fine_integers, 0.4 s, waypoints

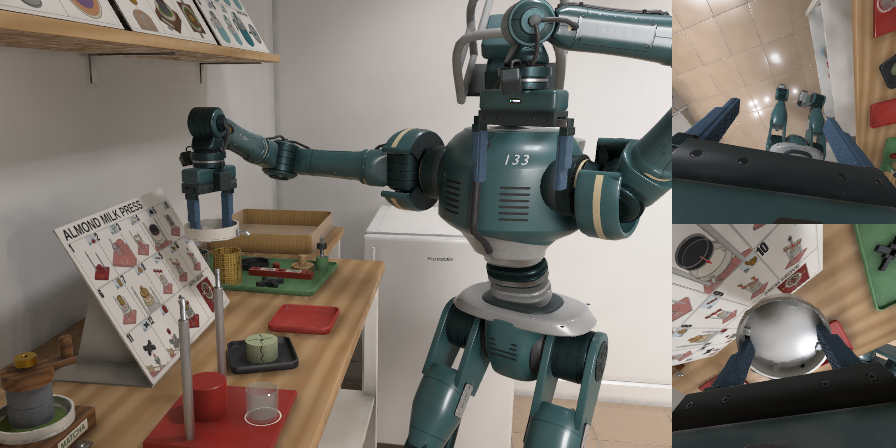R 424 -452 210, 1 1 -100, -99 -14 -1, 82. L 376 181 362, 0 0 -100, 0 -100 0, 110. Base. Camera 1223 567 491, -74 -64 -21, -65 76 0
42380,-45154,20974,-23605,20553,17,8152,37579,18141,36203,31412,16,2,11000,0,0,0

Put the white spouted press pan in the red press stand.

42354,-45133,21045,-23604,20553,14,8322,37551,18191,36238,31409,17,5,11000,1713,974,0
